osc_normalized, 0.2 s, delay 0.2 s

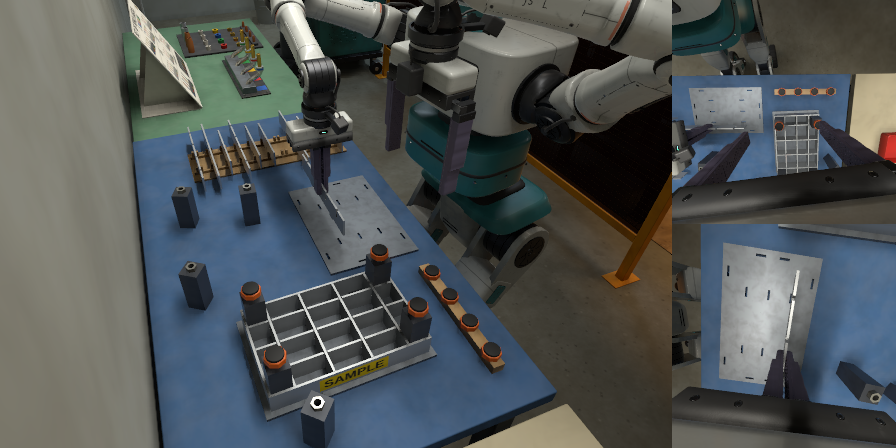R 395 -57 78, 0 -1 -100, 99 -14 0, 4. L 373 235 299, 0 0 -100, 0 100 0, 128. Base. Camera 777 705 687, -37 -67 -64, -87 48 0

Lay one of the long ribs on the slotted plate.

[0.002, 0.044, -0.079, 0.000, 0.000, 0.000, 1.00, 0.000, 0.000, 0.000, 0.000, 0.000, 0.000, -1.00, 0.000, 0.000, 0.000]
